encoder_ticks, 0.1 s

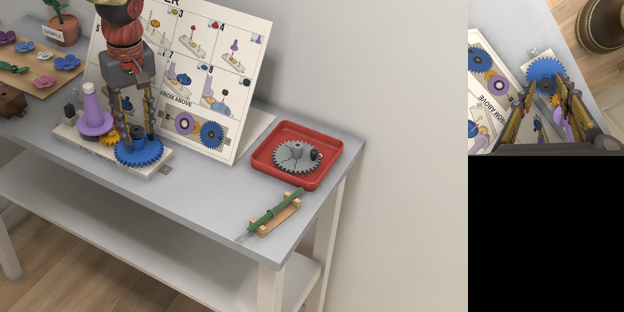R joints 16 25 32 85 0 37 -68, 598 -165 86, -1 0 -100, -78 62 0, 41. Torso joints 254. Base. Camera -199 -692 873, 68 27 -68, 37 -93 0
2233,2335,2417,3020,2047,2468,1279,41,254,0,0,2048

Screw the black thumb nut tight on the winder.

2233,2334,2418,3021,2046,2468,1266,41,254,0,0,2048
